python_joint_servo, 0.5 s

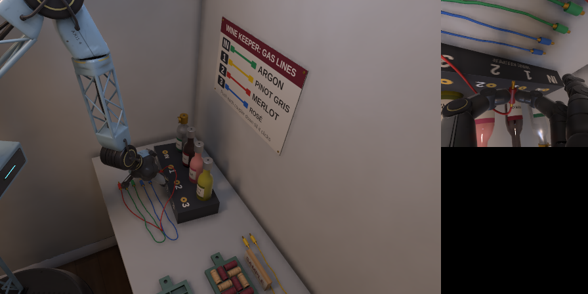R joints -40 45 -10 131 -33 -39 -63, 553 373 115, 36 52 -78, -69 71 15, 5, tips 0 -19 157, 30 97 176, 0 10 160, -30 95 176. Torso joints 602. Base. Camera 677 -432 942, 10 76 -64, 99 -3 12
arm.servo_j([-0.693, 0.789, -0.180, 2.295, -0.574, -0.681, -1.100])
arm.gripper.move(0.005)
arm.move_thumb(0.000, -0.019, 0.157)
arm.move_index(0.030, 0.097, 0.176)
arm.move_middle(0.000, 0.010, 0.160)
arm.move_ring(-0.030, 0.095, 0.176)
torso.move(0.602)
base.move(0.000, 0.000, 0.000)

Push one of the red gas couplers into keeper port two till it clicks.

arm.servo_j([-0.562, 0.974, -0.261, 2.216, -0.762, -1.370, -1.514])
arm.gripper.move(0.000)
arm.move_thumb(0.000, -0.006, 0.150)
arm.move_middle(0.000, -0.011, 0.146)
